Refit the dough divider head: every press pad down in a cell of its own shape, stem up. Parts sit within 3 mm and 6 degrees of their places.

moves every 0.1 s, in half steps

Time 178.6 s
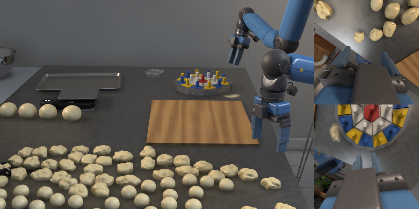C519 R591633784475596484447500585031e635595721 L579632549500600500452500588094e651585581

R520500493
R505502498
hold
hold
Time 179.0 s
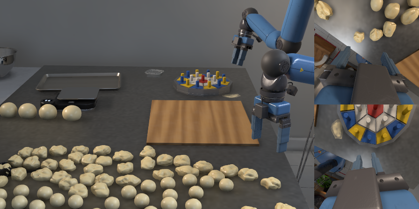C519 R594634783475596484447500585031e636596720 L579632549500600500452500588094e651585581

hold
hold
hold
hold
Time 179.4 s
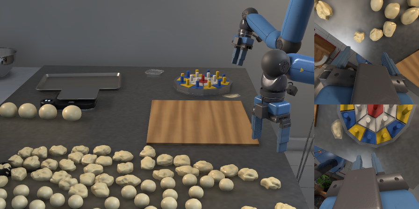C519 R594634783476596484447501585031e636596720 L579632549500600500452500588094e651585581

hold
hold
hold
hold
